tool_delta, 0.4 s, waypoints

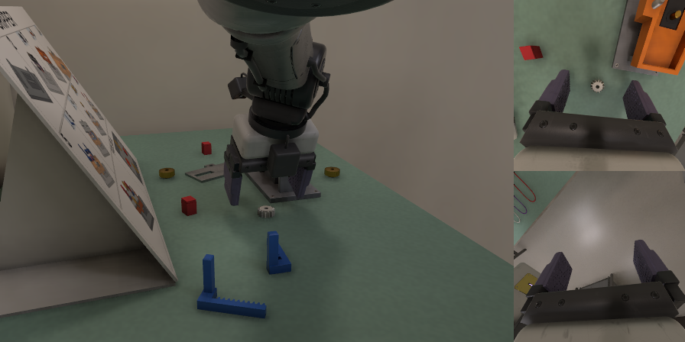R 414 -57 589, -12 99 -8, 15 10 98, 94. L 13 224 575, -12 93 36, 95 0 31, 81. Base. Camera 264, 0 33 94, 100 -1 0

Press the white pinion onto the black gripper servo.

R500500500 L498500505500500500460 B500500500
